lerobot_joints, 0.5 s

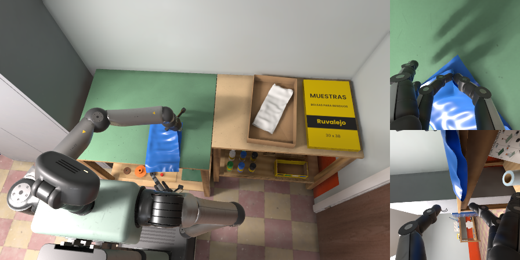R joints 11 47 -111 102 68 20 -149, 283 -71 802, 74 68 1, 1 0 -100, 55, tips 0 -37 145, 23 102 130, 0 36 146, -23 95 136. L joints 89 -20 -118 58 -63 -7 -139, 582 -152 843, 33 1 -94, -61 -76 -22, 0, tips 0 6 146, 23 -78 145, 0 -10 148, -23 -78 145. Torso joints 753. Base. Camera -48 -402 2150, 42 10 -90, 10 -99 -6
{"right_j1.pos": 11.3, "right_j2.pos": 46.5, "right_j3.pos": -110.8, "right_j4.pos": 101.8, "right_j5.pos": 68.5, "right_j6.pos": 19.6, "right_j7.pos": -149.3, "right_grip.pos": 44, "right_thumb_x.pos": 0.0, "right_thumb_y.pos": -37.1, "right_thumb_z.pos": 145.0, "right_index_x.pos": 23.0, "right_index_y.pos": 102.2, "right_index_z.pos": 129.6, "right_middle_x.pos": 0.0, "right_middle_y.pos": 35.6, "right_middle_z.pos": 146.5, "right_ring_x.pos": -23.0, "right_ring_y.pos": 95.0, "right_ring_z.pos": 135.6, "left_j1.pos": 88.5, "left_j2.pos": -19.7, "left_j3.pos": -117.8, "left_j4.pos": 58.0, "left_j5.pos": -62.8, "left_j6.pos": -6.6, "left_j7.pos": -139.3, "left_grip.pos": 0, "left_thumb_x.pos": 0.0, "left_thumb_y.pos": 5.6, "left_thumb_z.pos": 146.2, "left_index_x.pos": 23.0, "left_index_y.pos": -77.5, "left_index_z.pos": 145.4, "left_middle_x.pos": 0.0, "left_middle_y.pos": -10.0, "left_middle_z.pos": 148.3, "left_ring_x.pos": -23.0, "left_ring_y.pos": -77.9, "left_ring_z.pos": 144.8, "t1.pos": 753.2, "forward.pos": 0.0, "left.pos": 0.0, "turn_left.pos": 0.0}

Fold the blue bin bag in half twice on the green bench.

{"right_j1.pos": 10.8, "right_j2.pos": 44.7, "right_j3.pos": -110.2, "right_j4.pos": 101.5, "right_j5.pos": 68.4, "right_j6.pos": 18.3, "right_j7.pos": -150.6, "right_grip.pos": 44, "right_thumb_x.pos": 0.0, "right_thumb_y.pos": -38.1, "right_thumb_z.pos": 144.9, "right_index_x.pos": 23.0, "right_index_y.pos": 102.6, "right_index_z.pos": 129.4, "right_middle_x.pos": 0.0, "right_middle_y.pos": 36.0, "right_middle_z.pos": 146.5, "right_ring_x.pos": -23.0, "right_ring_y.pos": 102.0, "right_ring_z.pos": 129.4, "left_j1.pos": 88.5, "left_j2.pos": -19.7, "left_j3.pos": -117.8, "left_j4.pos": 57.9, "left_j5.pos": -62.9, "left_j6.pos": -6.6, "left_j7.pos": -139.3, "left_grip.pos": 0, "left_thumb_x.pos": 0.0, "left_thumb_y.pos": -3.6, "left_thumb_z.pos": 142.3, "left_index_x.pos": 23.0, "left_index_y.pos": -77.4, "left_index_z.pos": 145.4, "left_middle_x.pos": 0.0, "left_middle_y.pos": 4.4, "left_middle_z.pos": 142.3, "left_ring_x.pos": -23.0, "left_ring_y.pos": -78.4, "left_ring_z.pos": 144.6, "t1.pos": 753.2, "forward.pos": 0.1, "left.pos": 0.0, "turn_left.pos": 0.0}
